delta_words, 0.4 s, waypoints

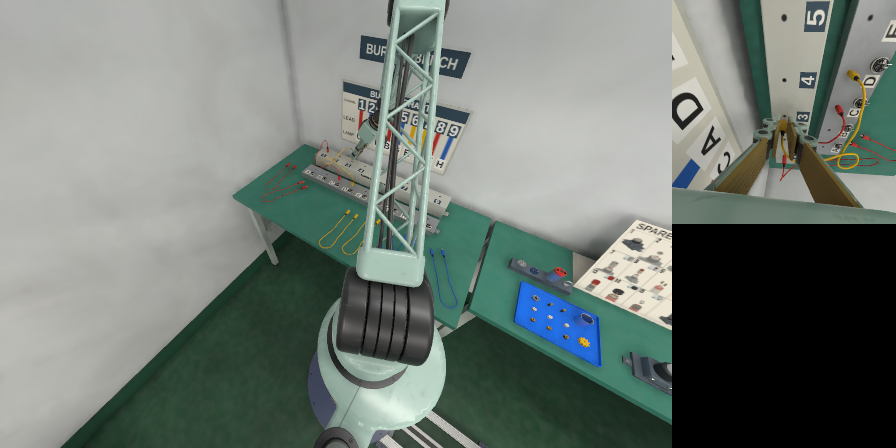R 107 719 1074, -34 89 31, -66 0 -75, 12. Base. Camera 1648, 0 78 63, 100 0 0

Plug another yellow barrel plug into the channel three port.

R down 12 tipaway 0 close 12 B499500500
